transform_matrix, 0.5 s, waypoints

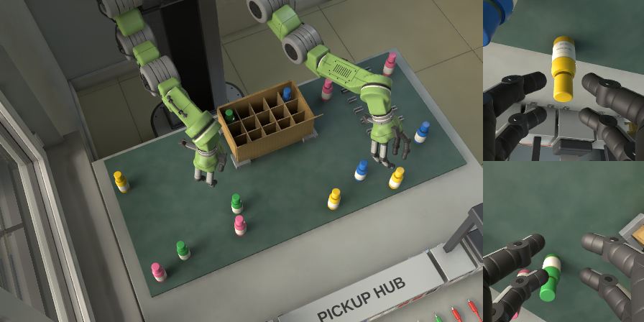R 583 -133 158, 0 -1 -100, -69 72 -1, 31, tips 19 -23 146, 18 23 147, -18 23 147, -18 -23 147. L 749 387 134, 48 13 -87, -25 97 0, 30, tips 18 23 146, 18 -23 146, -18 -24 147, -18 23 147. Base. Camera 1333 -285 1647, -45 15 -88, 39 92 -4
right matrix: -0.721 -0.693 0.002 0.583 -0.693 0.721 -0.005 -0.133 0.002 -0.005 -1.000 0.158; gripper: 0.031; thumb: 0.019 -0.023 0.146; index: 0.018 0.023 0.147; middle: -0.018 0.023 0.147; ring: -0.018 -0.023 0.147
left matrix: -0.840 -0.252 0.481 0.749 -0.218 0.968 0.127 0.387 -0.497 0.002 -0.868 0.134; gripper: 0.030; thumb: 0.018 0.023 0.146; index: 0.018 -0.023 0.146; middle: -0.018 -0.024 0.147; ring: -0.018 0.023 0.147
base: 0.000 0.000 0.000

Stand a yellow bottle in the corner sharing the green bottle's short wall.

right index: 0.018 0.023 0.146; middle: -0.018 0.022 0.147; ring: -0.018 -0.022 0.147
left matrix: -0.839 -0.251 0.482 0.766 -0.217 0.968 0.127 0.391 -0.498 0.002 -0.867 0.091; index: 0.018 -0.022 0.146
